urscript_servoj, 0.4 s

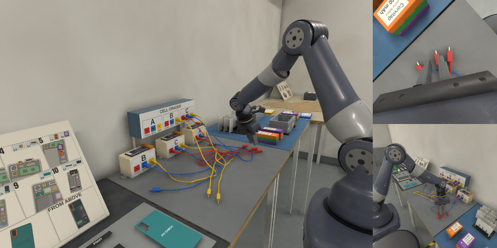R joints 23 40 86 -29 59 110, 450 -263 47, -18 -38 -91, -90 44 -1, 17. Torso joints 417. Base. Camera 141 654 410, 59 -76 -28, -80 -60 -4
servoj([0.3937, 0.6945, 1.5047, -0.5133, 1.0249, 1.9283])
rq_move(216)
set_torso([0.417])
set_base([0.000, 0.000, 0.0000])

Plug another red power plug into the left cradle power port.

servoj([0.4001, 0.7039, 1.5144, -0.5175, 1.0131, 1.9480])
set_base([0.000, 0.000, 0.0001])
